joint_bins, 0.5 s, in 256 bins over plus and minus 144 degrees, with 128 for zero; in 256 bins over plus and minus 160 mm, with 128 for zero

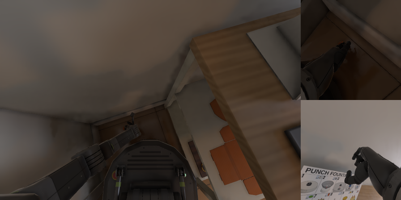R joints 145 53 -28 90 65 -116 18, 496 -400 1134, 50 0 -87, 87 0 50, 26, tips 16 19 106, 16 76 107, 6 44 74, -10 41 66, -21 39 60. L joints 37 3 -64 33 0 -39 159, 353 96 52, 15 -48 -86, 3 -87 49, 30, tips 55 -104 74, 27 -144 97, 4 -153 102, -18 -143 101, -40 -123 85. Torso joints 22. Base. Head 0 46. Camera 299 -2 1007, 27 0 -96, 0 -100 0

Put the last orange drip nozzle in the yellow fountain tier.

128 128 128 128 128 128 128 68 128 128 128 128 128 128 128 128 128 128 128 128 128 128 128 128 129 128 128 128 128 128 79 128 128 128 128 128 128 128 128 128 128 128 128 128 128 128 128 128 128 128 128 128
